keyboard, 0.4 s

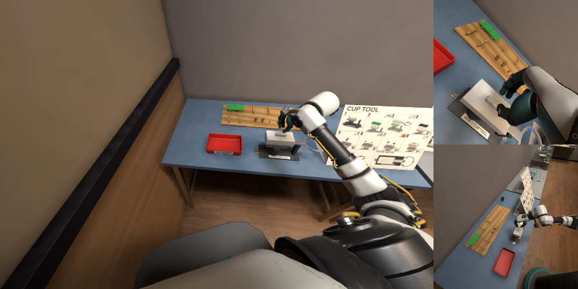R 305 482 498, 0 100 0, -10 0 100, 17, tips 16 32 123, 23 64 124, 6 64 124, -10 41 65, -21 39 58. Base. Head -15 50. Camera 663, 0 77 64, 100 0 0

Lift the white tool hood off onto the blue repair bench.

> d1 f7 w2 e8 z10 thumb -2 -12 3 index 2 7 2 middle 0 7 2 ring 0 -1 2 little 0 0 2
